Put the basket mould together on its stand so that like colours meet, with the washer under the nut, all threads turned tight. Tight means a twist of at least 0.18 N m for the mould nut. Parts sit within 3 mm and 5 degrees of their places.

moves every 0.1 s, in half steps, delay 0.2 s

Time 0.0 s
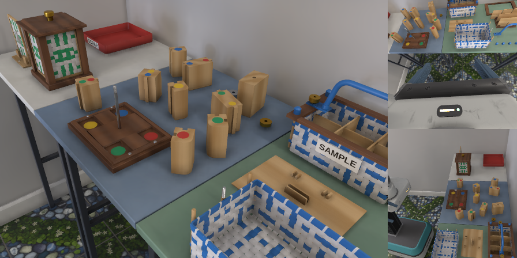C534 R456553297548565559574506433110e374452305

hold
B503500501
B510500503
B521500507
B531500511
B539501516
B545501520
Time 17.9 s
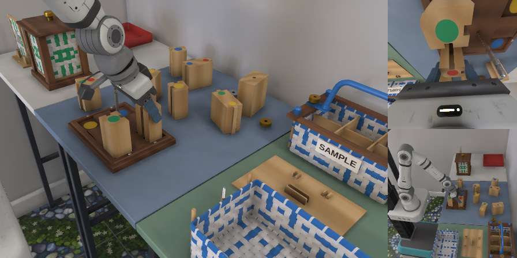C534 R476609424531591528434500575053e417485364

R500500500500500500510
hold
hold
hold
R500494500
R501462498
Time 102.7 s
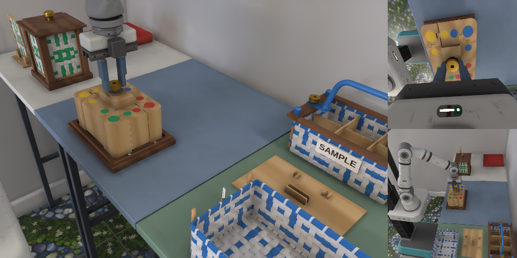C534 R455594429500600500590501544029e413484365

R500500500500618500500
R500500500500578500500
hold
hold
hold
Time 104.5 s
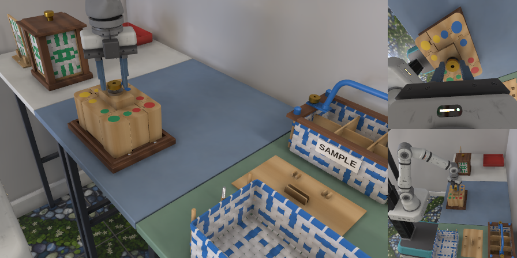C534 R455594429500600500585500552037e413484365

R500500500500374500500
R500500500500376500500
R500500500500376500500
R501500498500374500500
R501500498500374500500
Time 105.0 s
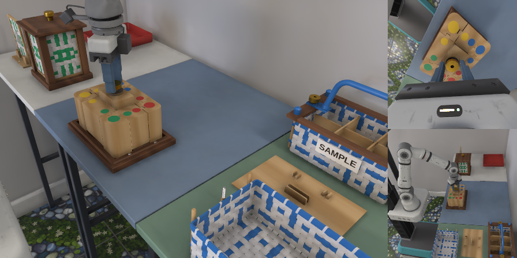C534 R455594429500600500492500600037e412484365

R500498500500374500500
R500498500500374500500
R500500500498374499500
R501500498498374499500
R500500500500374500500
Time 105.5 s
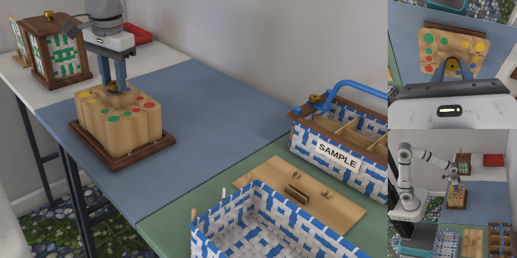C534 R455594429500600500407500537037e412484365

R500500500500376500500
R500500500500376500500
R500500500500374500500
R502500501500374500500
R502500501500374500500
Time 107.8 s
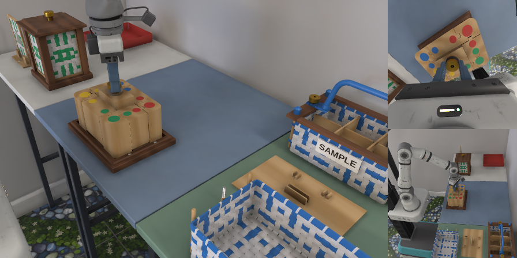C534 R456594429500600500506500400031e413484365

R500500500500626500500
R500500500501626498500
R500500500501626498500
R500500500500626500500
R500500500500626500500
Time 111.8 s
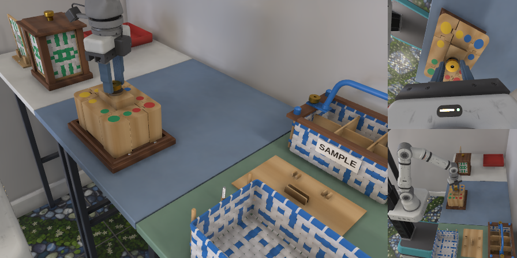C534 R455595429500600500514500599037e413484365

R500500500500374500500
R500500500500374500500
R500500500498374499500
R501498498498374499500
R500500500500374500500
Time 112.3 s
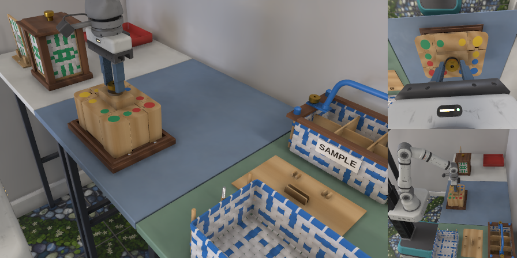C534 R455595429500600500418500557037e412484365

R502500501500376500500
R500500500500376500500
R500500500500374500500
R500500500500374500500
R502500501500374500500
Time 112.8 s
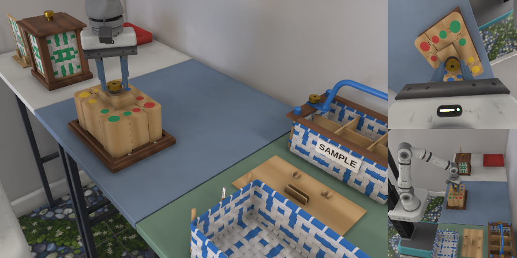C534 R455595429500600500412500452037e413484365

R500498500498374499500
R500500500500374500500
R500500500500374500500
R500500500500374500500
R500498500500382500488
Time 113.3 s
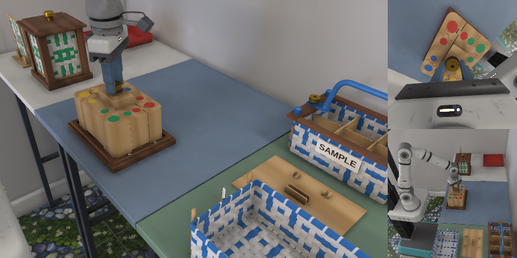C534 R455595429500600500504500400037e413484365

R500498500500424500500
R500500500500470500500
hold
hold
R500500500500500500493
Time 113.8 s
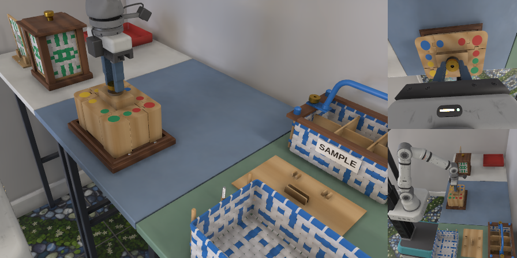C534 R456595429500600500566500425031e413484365

R500500500500500500504
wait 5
R500500500500550500500
R500500500500598500500
R500500500500624500500
R500500500500624500500
R500500500500626500500
R500500500500626500500
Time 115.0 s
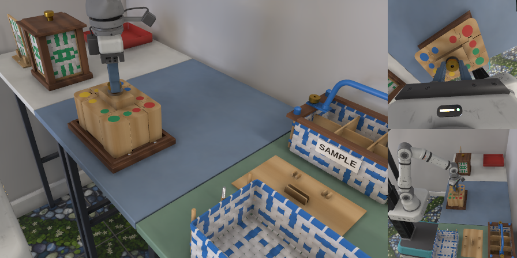C534 R456595429500600500506500400031e413484365

R500500500500626500500
R500500500500626500500
R500500500500626500500
R500500500500626500500
R500500500500626500500
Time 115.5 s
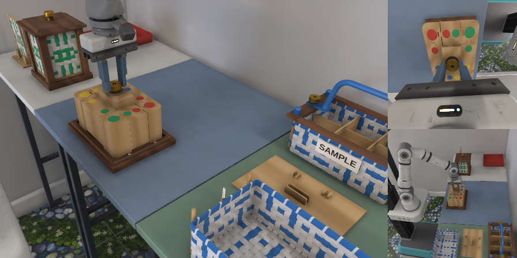C534 R455595429500600500413500450031e413484365

R500500500500626500500
R500500500500626500500
R500500500500626500500
R500500500500626500500
R500500500500626500500
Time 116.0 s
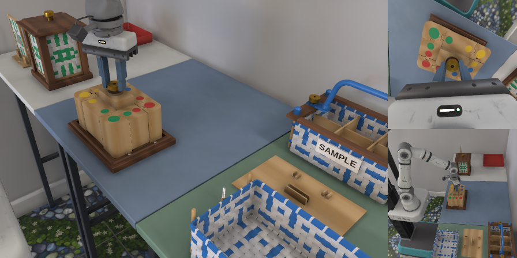C534 R455595429500600500417500555031e413484365

R500500500500626500500
R500500500500626500500
R500500500500626500500
R500500500500624500500
R500500500500624500500
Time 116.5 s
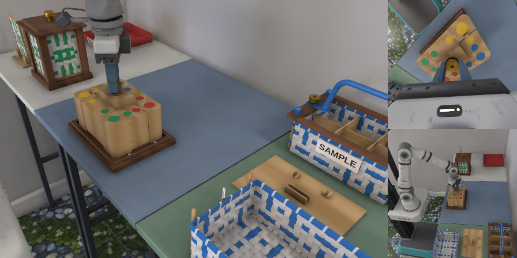C534 R455595429500600500512500599031e413484365

R500500500500626500500
R500500500500626500500
R500500500500626500500
R500500500500626500500
R500500500500618500500
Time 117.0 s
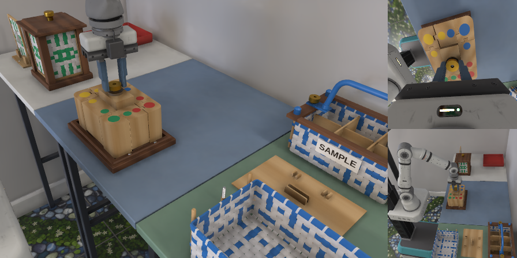C534 R455595429500600500594500534031e413484365

R500500500500576500500
R500500500500532500505
hold
hold
hold
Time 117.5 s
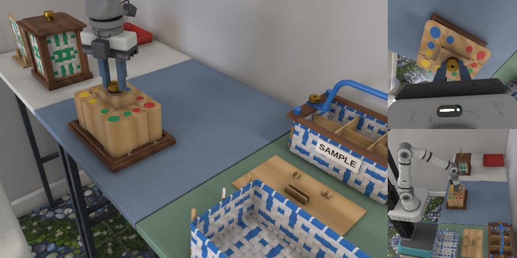C534 R455595429500600500594500467029e413484365

hold
hold
R500500500500500500510
R500500500500500500508
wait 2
R500500500500474500500
R500500500500432500500
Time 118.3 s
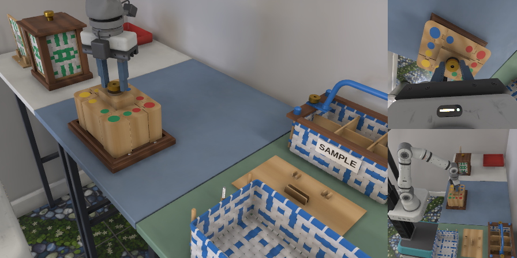C534 R455595429500600500594500467037e413484365

R498500499500398500500
R498500499500386500500
R498500499500386500500
R500500500500386500500
R500500500500384500500
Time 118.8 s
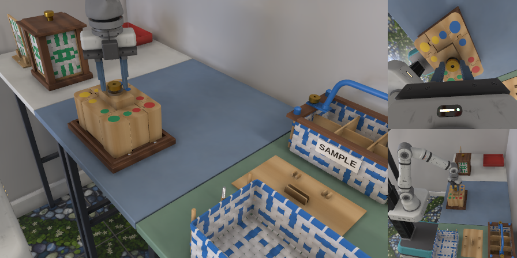C534 R455595429500600500589500546037e413484365

R500498500500384500500
R500498500500384500500
R500500500500384500500
R500500500498386499500
R501500498498386499500
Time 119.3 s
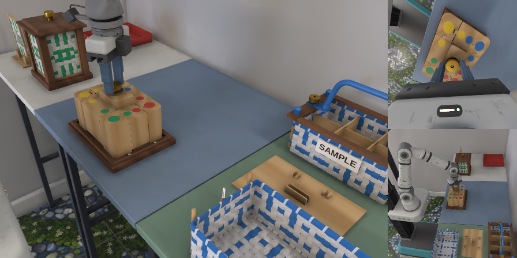C534 R455595429500600500507500600037e413484365

R501500498500384500500
R501500498499384502500
R500500500500384500500
R500500500500384500500
R500500500500386500500
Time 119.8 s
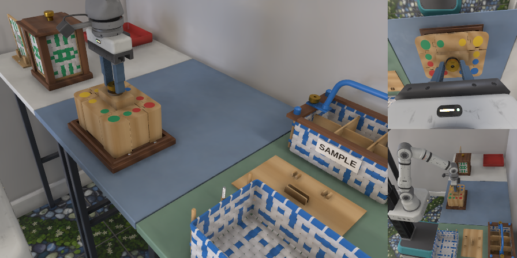C534 R455595429500600500419500559037e413484365

R500498500500386500500
R500500500500408500483
R500500500500452500500
R500500500
hold
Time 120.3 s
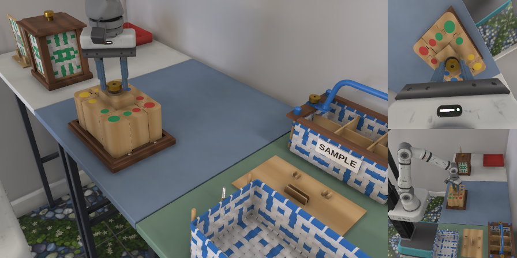C534 R455595429500600500402500481032e413484365

R500500500500500500500
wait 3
R500500500500548500500
R500500500500594500500
R500500500500618500500
R500500500500620500500
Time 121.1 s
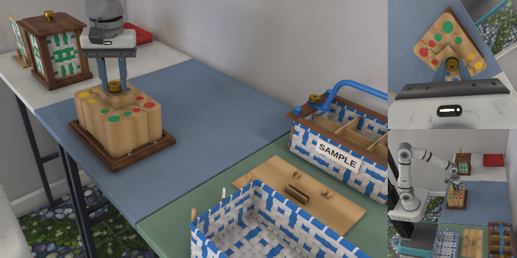C534 R455595429500600500401500512031e413484365

R500498500500622500500
R500498500500622500500
R500498500500620500500
R500498500500620500500
R500498500500620500500
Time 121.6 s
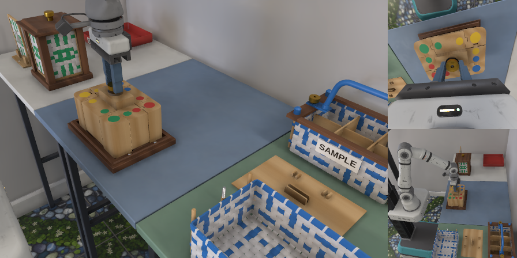C534 R455595429500600500462500593031e413484365

R500498500500622500500
R500498500500622500500
R500498500500618500500
R500498500500604500500
R500498500500588500500
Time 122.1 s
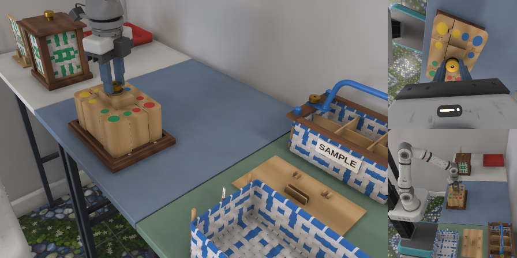C534 R455595429500600500562500578031e413484365

R500498500500580500500
R500498500500572500500
R500498500500548500500
hold
hold
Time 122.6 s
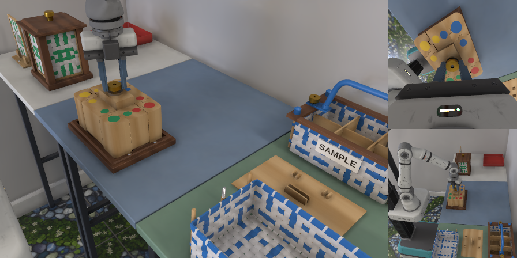C534 R455595429500600500597500524031e413484365

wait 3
R500496500
hold
hold
R500496500500514500500
R500496500500526500500
R500496500500522500500
hold
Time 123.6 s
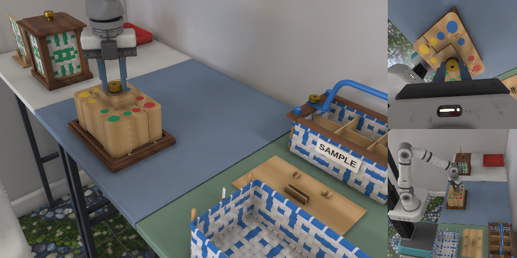C534 R455595429500600500599500514031e413484365

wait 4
R500494500
hold
hold
R500494500500514500500
R500494500500526500500
R500494500500520500500
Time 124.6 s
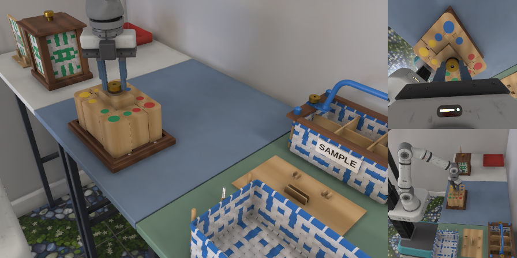C534 R455595429500600500600500507031e413484365

R500494500500508500500
hold
hold
R500494500500514500500
R500494500500526500500
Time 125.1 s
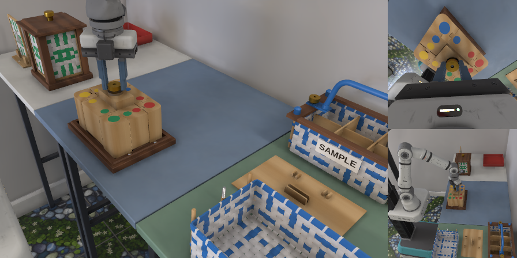C534 R455595429500600499600500498031e413484365

R500494500500522500500
hold
hold
R500494500500514500500
R500494500500524500500
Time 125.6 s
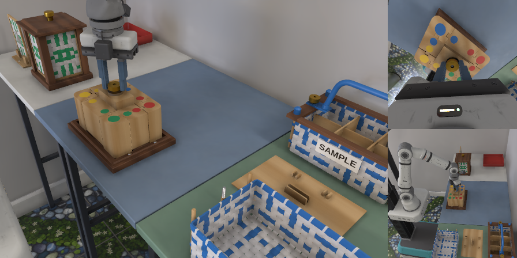C534 R455595429500600499599500485031e413484365

R500494500501520498500
hold
R500494500500502500500
hold
hold
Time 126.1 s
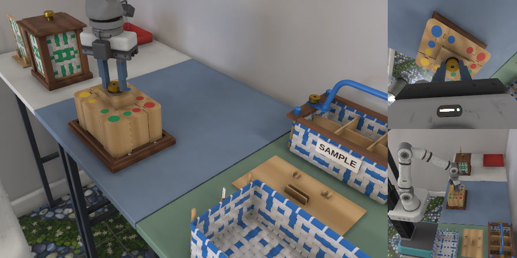C534 R455595429500600500596500474031e413484365

R500494500500500500510
R500494500500500500507
hold
hold
R500502500500496500500
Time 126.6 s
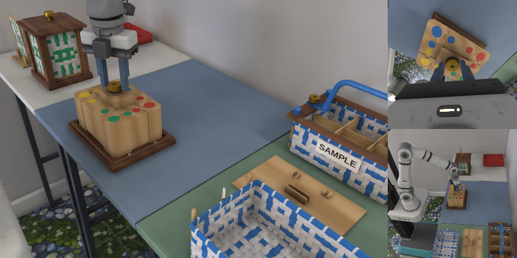C534 R456594429500600499596500473041e413484365

R498502499500472500500
R498500499500444500500
R500500500500428500500
R500500500500430500483
R500500500500456500500
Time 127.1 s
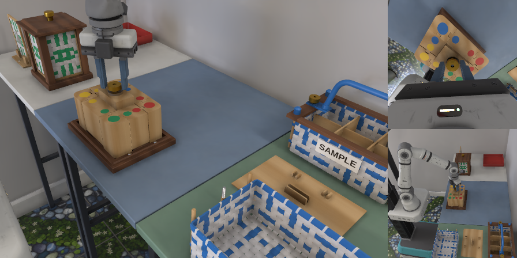C534 R455594429500600499600500505038e413484365

R498498499500482500500
hold
R500498500
hold
hold
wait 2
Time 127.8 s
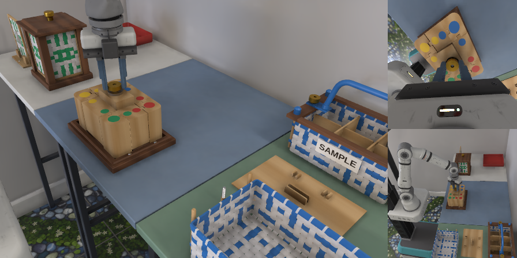C534 R455595429500600499597500525031e413484365

hold
R500500500
hold
hold
R500500500500514500500
R500500500500526500500
R500500500500522500500
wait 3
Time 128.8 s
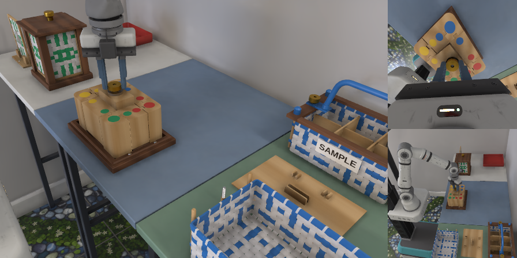C534 R455595429500600499599500513031e413484365

hold
R500502500
hold
hold
R500502500502514501500
R500502500502526501500
R500502500500522500500
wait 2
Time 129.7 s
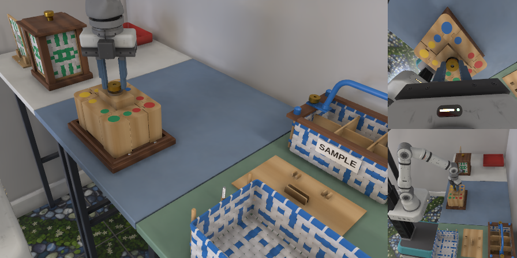C534 R455595429500600500600500501031e413484365

hold
R500502500500514500500
R500502500500526500500
R500502500500522500500
hold
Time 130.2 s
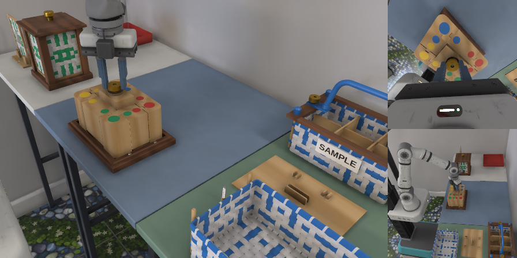C534 R455595429500600500600500492031e413484365

hold
R500502500500514500500
R500502500500524500500
R500502500500520500500
hold
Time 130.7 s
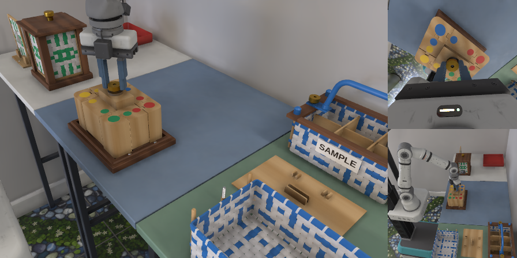C534 R455595429500600500598500479029e413484365

hold
R500502500500500500510
R500502500500500500508
hold
hold
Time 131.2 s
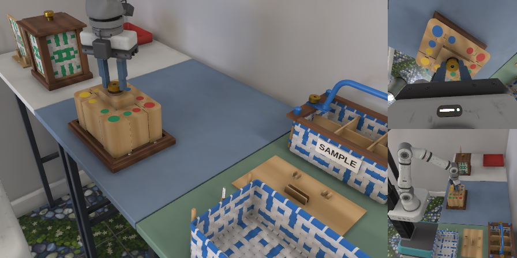C534 R455595429500600500597500476039e413484365

R500498500500496500500
R500498500500472500500
R500498500500444500500
R498500499500428500500
R498500499500430500483
